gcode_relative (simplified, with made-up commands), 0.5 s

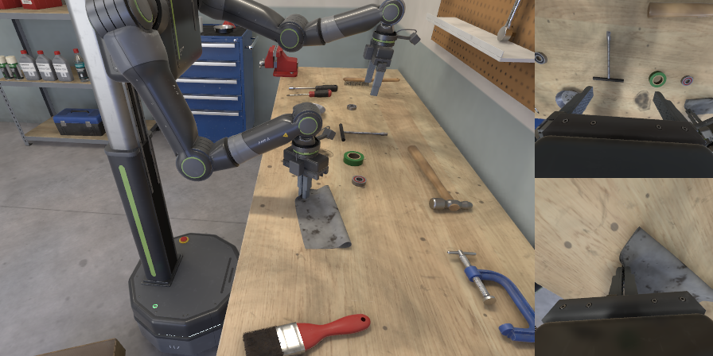R 486 -227 14, 3 -3 -100, 79 -62 4, 3. L 679 103 202, -9 0 -100, 0 -100 0, 110. Camera 462 -931 543, -9 82 -57, 99 10 0

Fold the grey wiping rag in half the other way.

T1 G91 G1 X4.0 Y-3.7 Z9.3 A4.5 B-4.0 C-0.4 S2.0
T2 G91 G1 X0.1 Y0.3 Z-0.1
